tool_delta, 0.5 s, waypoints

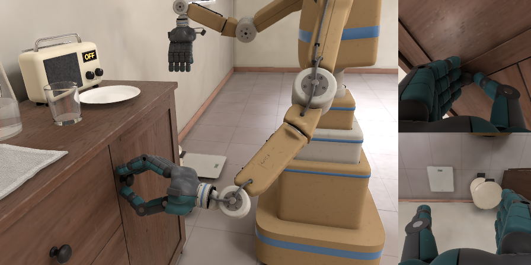R -84 308 1594, 1 100 0, -27 0 -96, 156, tips 0 -96 181, 43 93 184, 14 93 184, -14 93 184, -43 93 184. L -189 419 685, -95 -9 31, -24 85 -47, 29, tips 0 35 180, 43 -20 184, 14 -20 184, -14 -20 184, -43 -20 184. Camera 1080, -2 40 92, 100 5 0

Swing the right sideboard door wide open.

R500500500 L500499501501500500479t500476492i500515496m500515496r500515496l500515496
